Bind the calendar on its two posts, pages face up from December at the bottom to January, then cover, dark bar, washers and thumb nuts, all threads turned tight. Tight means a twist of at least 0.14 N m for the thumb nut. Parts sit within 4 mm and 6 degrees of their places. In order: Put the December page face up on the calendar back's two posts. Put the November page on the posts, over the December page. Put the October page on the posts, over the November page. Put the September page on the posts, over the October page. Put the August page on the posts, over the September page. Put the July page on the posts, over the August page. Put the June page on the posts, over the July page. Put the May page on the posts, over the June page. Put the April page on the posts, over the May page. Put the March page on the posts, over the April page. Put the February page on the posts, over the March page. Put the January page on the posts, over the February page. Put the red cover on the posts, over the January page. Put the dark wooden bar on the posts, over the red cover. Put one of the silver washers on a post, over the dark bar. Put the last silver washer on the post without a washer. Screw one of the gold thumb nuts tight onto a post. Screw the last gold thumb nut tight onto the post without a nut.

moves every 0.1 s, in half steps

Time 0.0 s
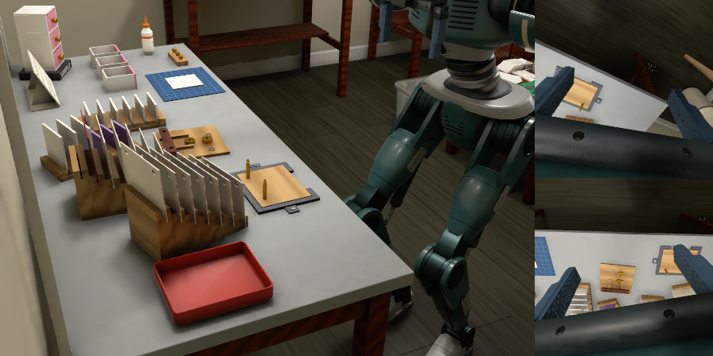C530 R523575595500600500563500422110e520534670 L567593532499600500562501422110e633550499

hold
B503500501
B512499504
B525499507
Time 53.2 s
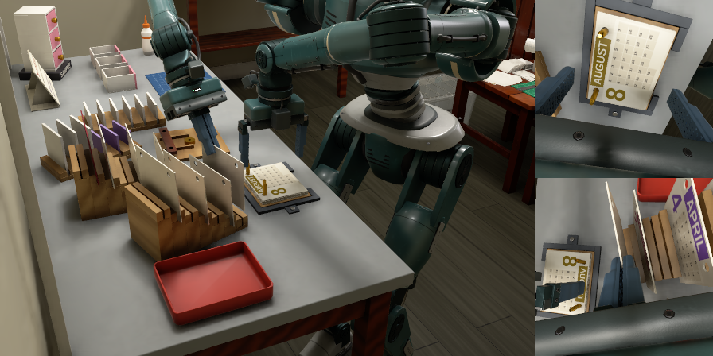C530 R476633501537582456423500436001e441565596 L502649524497600499592503539110e548567470

R499396502501502498500 L494416498493502523500
R496404505502504492500 L489416496492504527500
R493426510504506489500 L481420492490504526500
R487454515506510481500 L472424489490504526500
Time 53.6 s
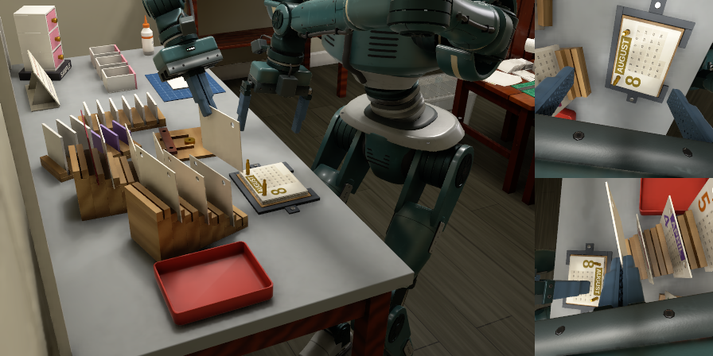C530 R475613503540581456421506439001e442559600 L499630523477597493590524536110e554556469

R484474518508514473500e499506525 L462430488490504526500
R478492523512518468500 L450434485490504526500
R476500524514518467500 L441436480489504528500
R475504526516518467500 L438438479491504529500e512472508
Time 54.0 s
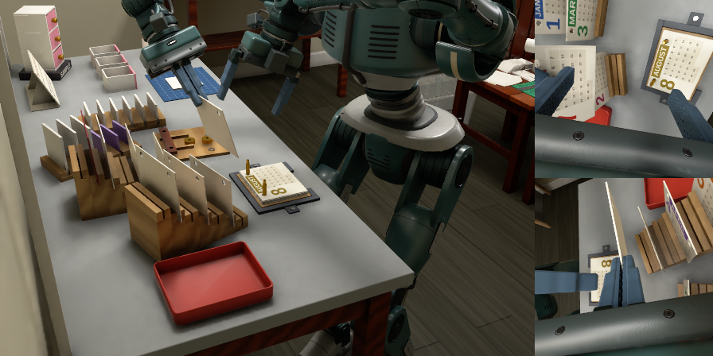C530 R471611507552574457418529450001e441562605 L489616519458590487584544531110e557549470

R477502526516518467500 L436440478489504528500
R479502527518516468500 L439446479490504526500
R477502526518514468500 L445458483490504526500
R476502524518514468500 L459492485490502526500
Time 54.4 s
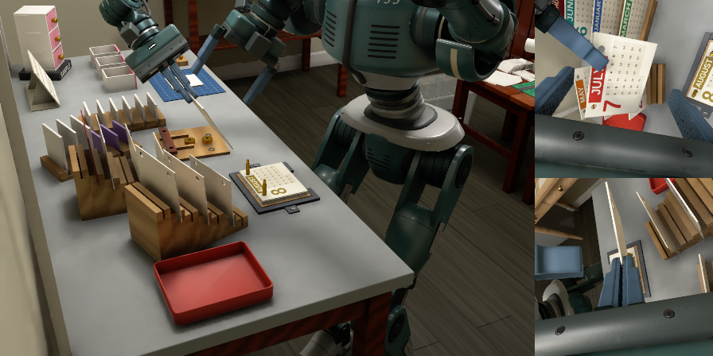C530 R466611513564566460423553465001e440567609 L476606515441579482575561525110e559545472

R478502525520514469500 L475528492490502526500
R481502521518512474500 L490538499492502519500
R485502516515508479500 L497526501496502511500
R490500512508504488500 L500512500
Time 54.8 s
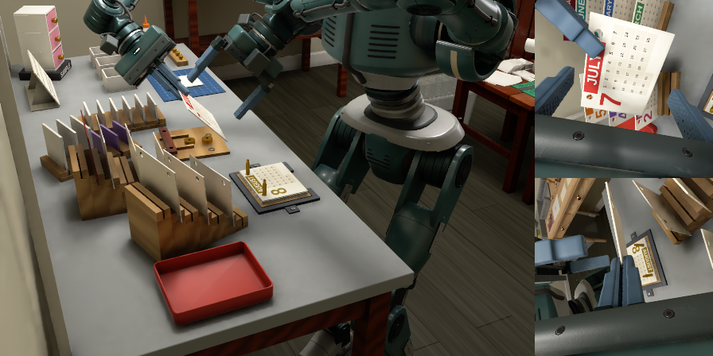C530 R462612517572559462432569478001e440570611 L474612515432571479568571521110e556548471

R496500507504502493500
hold
hold
hold
L489508496498500499500
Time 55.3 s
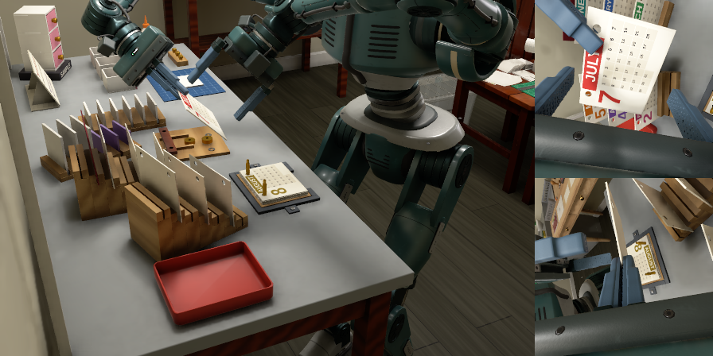C530 R462611517572558462433571479001e440570611 L474612514432571479568571521110e556549471

L476518495
L466528494
L467528492
L476520495
